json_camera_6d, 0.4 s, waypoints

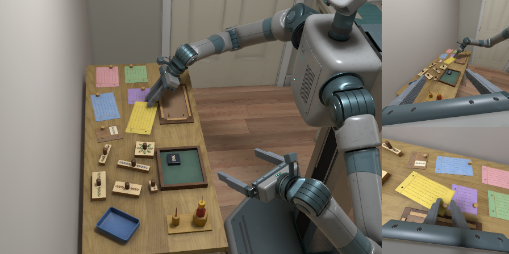R -170 -110 1974, -59 66 47, -21 -69 70, 32. L 141 106 1340, -57 -24 78, 79 -43 44, 128. Base. Camera 1319, 6 -72 -69
{"right": {"position": [-0.170, -0.110, 1.974], "rotation": [-0.778, -0.311, -0.546, -0.214, -0.686, 0.695], "gripper": 0.032}, "left": {"position": [0.141, 0.106, 1.340], "rotation": [-0.234, -0.870, -0.435, 0.785, -0.433, 0.443], "gripper": 0.128}, "base": [0.000, 0.000, 0.000]}

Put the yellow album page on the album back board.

{"right": {"position": [-0.170, -0.109, 1.975], "rotation": [-0.775, -0.311, -0.551, -0.219, -0.686, 0.694], "gripper": 0.027}, "left": {"position": [0.141, 0.106, 1.339], "rotation": [-0.233, -0.870, -0.434, 0.785, -0.432, 0.444], "gripper": 0.128}, "base": [0.000, 0.000, 0.000]}
